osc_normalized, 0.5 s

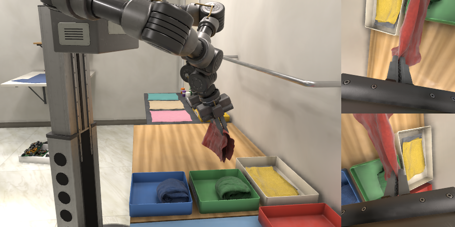R 543 -71 204, 36 24 -90, 83 36 42, 4. L 489 55 203, 43 8 -90, -84 -35 -43, 3. Base. Camera 618 -1032 537, -26 93 -28, 96 27 1

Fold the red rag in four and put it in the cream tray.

[0.000, 0.012, 0.004, 0.000, 0.000, 0.000, 0.95, 0.000, 0.010, 0.000, 0.000, 0.000, 0.000, 1.00, 0.000, 0.000, -0.021]
